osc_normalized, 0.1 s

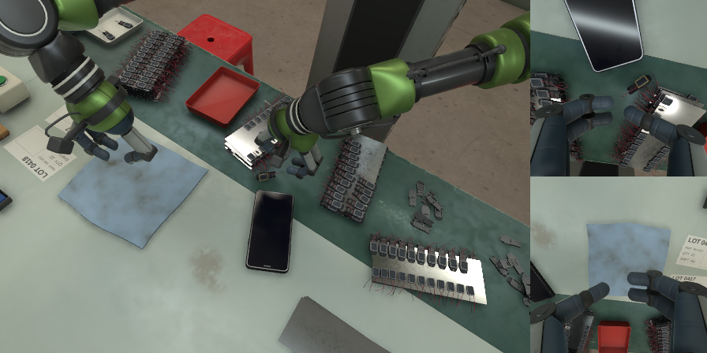R 460 -200 126, 0 0 -100, 23 -97 0, 21, tips 0 -20 130, 12 19 130, -12 18 131. L 250 -2 38, -5 0 -100, 11 -99 -1, 12, tips 0 15 129, 12 -14 130, -12 -14 130. Camera 637 151 621, -49 -25 -84, -56 82 9

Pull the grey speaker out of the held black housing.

[0.000, 0.000, 0.000, 0.000, 0.000, 0.000, 0.66, 0.000, 0.000, 0.000, 0.000, 0.000, 0.000, 0.000, 0.000, 0.000, -0.005, -0.002, -0.006, 0.005, 0.003, 0.008, 0.80, 0.000, 0.000, 0.000, 0.000, 0.000, 0.000, 0.000, 0.000, 0.000]
